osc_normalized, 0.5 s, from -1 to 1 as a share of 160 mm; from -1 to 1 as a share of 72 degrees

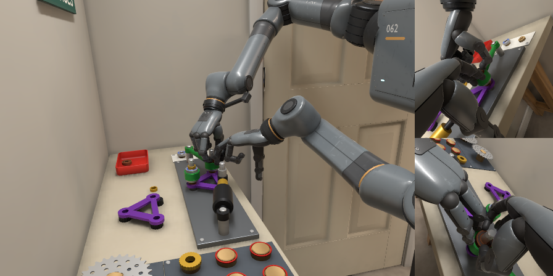R 512 -212 70, -9 9 -99, 72 69 0, 13, tips 13 27 109, 26 66 111, 6 45 63, -14 43 57. L 447 -164 59, 23 -16 -96, -80 54 -28, 96, tips 17 13 122, 29 -104 124, 6 -104 125, -13 -40 67. Base. Camera 603 582 395, -10 -95 -31, -99 12 -5

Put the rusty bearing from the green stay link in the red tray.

[0.004, 0.009, 0.034, -0.001, 0.001, 0.207, 1.00, 0.009, 0.004, -0.005, 0.000, 0.000, 0.000, 0.000, 0.000, 0.000, 0.000, 0.000, 0.000, 0.001, 0.002, -0.001, 0.000, 0.000, 0.000, -1.00, 0.000, 0.000, 0.000, 0.000, 0.000, 0.000, 0.000, -0.016, -0.006, 0.000, 0.000, 0.000, 0.000, 0.000, 0.000]
